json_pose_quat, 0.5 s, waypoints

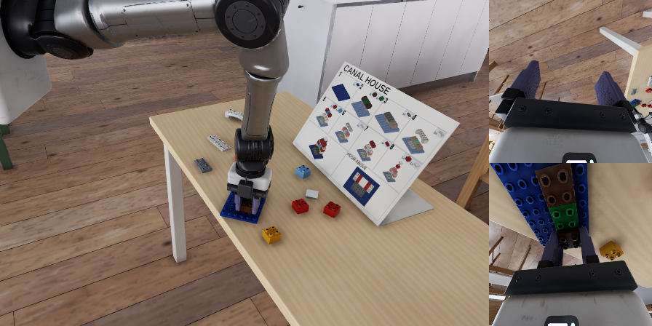R 41 -597 35, 1 1 -100, -20 -98 -1, 30. L 521 177 300, 7 -6 -100, 7 -100 7, 94. Base. Camera -675 -606 640, 83 3 -56, 6 -100 5
{"right": {"position": [0.041, -0.597, 0.035], "rotation": [0.003, -0.995, 0.102, -0.003], "gripper": 0.030}, "left": {"position": [0.521, 0.177, 0.300], "rotation": [0.032, 0.998, 0.035, 0.035], "gripper": 0.094}, "base": [0.000, 0.000, 0.000]}

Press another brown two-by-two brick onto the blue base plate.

{"right": {"position": [0.041, -0.597, 0.028], "rotation": [0.003, -0.995, 0.103, -0.003], "gripper": 0.001}}
